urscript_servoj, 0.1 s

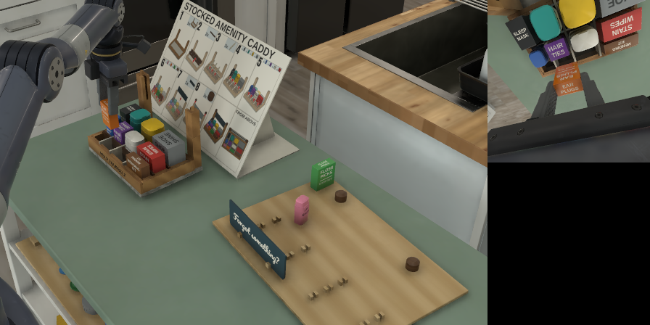R joints -40 75 16 3 93 -137, 564 437 159, -8 0 -100, -6 -100 0, 39. Torso joints 575. Base. Camera -37 -793 963, 51 63 -59, 78 -63 0
servoj([-0.6944, 1.3018, 0.2775, 0.0550, 1.6213, -2.3828])
rq_move(165)
set_torso([0.575])
set_base([0.000, 0.000, 0.0000])

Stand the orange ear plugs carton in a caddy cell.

servoj([-0.7089, 1.3444, 0.2062, 0.0525, 1.6533, -2.4192])
rq_move(171)
